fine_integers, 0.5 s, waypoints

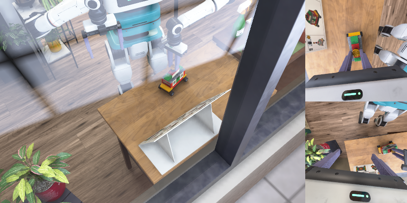R 376 -226 372, 0 0 -100, 0 100 0, 128. L 388 94 153, 1 0 -100, -87 -49 0, 30. Base. Camera 1314 -307 1215, -57 17 -81, 34 94 -5
37617,-22650,37183,4,31414,7,12800,38756,9422,15289,-27061,15925,-81,3025,0,0,0

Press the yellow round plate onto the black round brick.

37646,-22636,37181,2,31415,4,12800,38703,9495,15189,-27031,15908,45,4525,-2,-7,-3
